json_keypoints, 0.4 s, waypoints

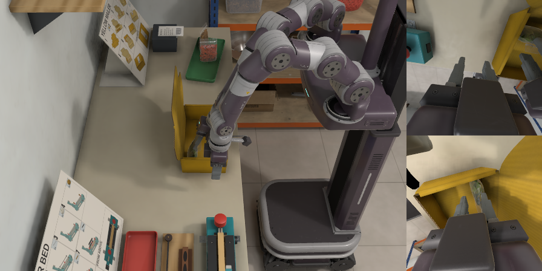R 515 153 89, 38 0 -93, 93 -2 38, 32. L 469 282 114, 7 0 -100, -2 -100 0, 42. Base. Camera 532 1272 1344, -2 -68 -73, -100 2 0
{"right": {"points": [470.2, 153.0, 200.4, 491.4, 153.9, 79.5, 539.5, 152.6, 99.0]}, "left": {"points": [460.5, 281.9, 234.2, 468.3, 250.9, 114.4, 469.5, 312.9, 114.5]}, "base": [0.0, 0.0, 0.000]}

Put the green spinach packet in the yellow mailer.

{"right": {"points": [450.4, 153.5, 167.8, 439.4, 155.0, 44.6, 498.6, 153.4, 53.8]}, "left": {"points": [460.9, 282.0, 233.9, 468.7, 251.0, 114.2, 470.0, 312.9, 114.2]}, "base": [-0.1, 0.1, 0.000]}
